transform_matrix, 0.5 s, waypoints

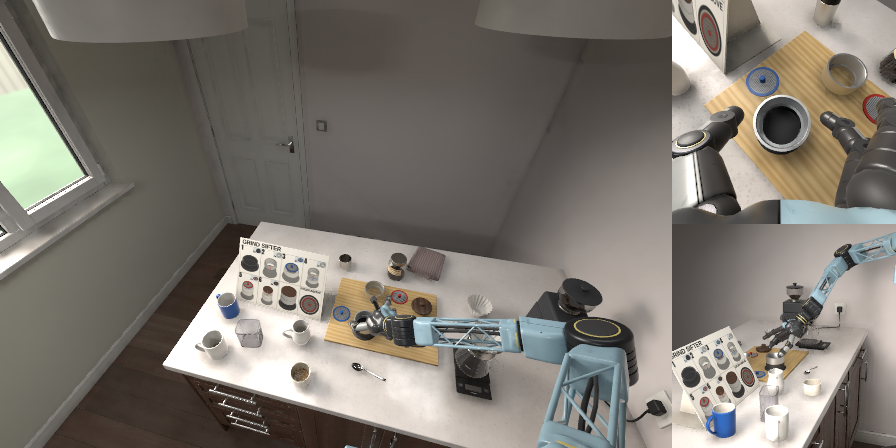R 709 227 110, 55 45 -70, 65 -76 2, 106, tips 0 -68 176, 30 119 161, 0 62 178, -30 119 161. Base. Camera 24 220 1155, 76 15 -64, 19 -98 0
matrix: 0.524 0.650 0.550 0.709 0.469 -0.759 0.451 0.227 0.711 0.022 -0.703 0.110; gripper: 0.106; thumb: 0.000 -0.068 0.176; index: 0.030 0.119 0.161; middle: 0.000 0.062 0.178; ring: -0.030 0.119 0.161
base: 0.000 0.000 0.000

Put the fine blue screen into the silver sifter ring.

matrix: 0.580 0.640 0.504 0.717 0.500 -0.768 0.400 0.245 0.643 0.020 -0.765 0.114; gripper: 0.087; thumb: 0.000 -0.057 0.176; index: 0.030 0.125 0.157; middle: 0.000 0.051 0.178; ring: -0.030 0.125 0.157
